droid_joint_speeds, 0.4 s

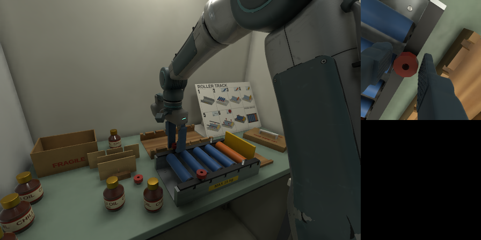R joints 3 19 99 0 61 76, 551 -30 74, 1 0 -100, 98 20 0, 38. Torso joints 22. Base. Camera 60 212 377, 82 -46 -34, -48 -88 3

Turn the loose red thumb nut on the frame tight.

[-0.05, -0.06, 0.09, 0.00, -0.03, -2.20, 0.58, 0.000, 0.000, 0.000, 0.000]
